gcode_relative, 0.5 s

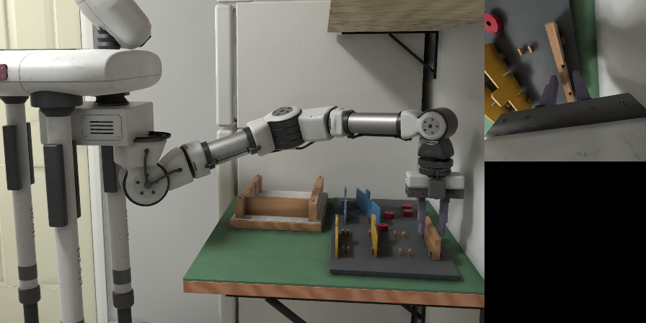R 884 -50 934, 0 1 -100, 100 -2 0, 29. Base. Camera 654 -1289 1303, -14 97 -18, 99 14 -1

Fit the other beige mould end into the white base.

G91 G1 X0.1 Y0.0 Z-4.2 A0.0 B0.0 C0.0 S0.0
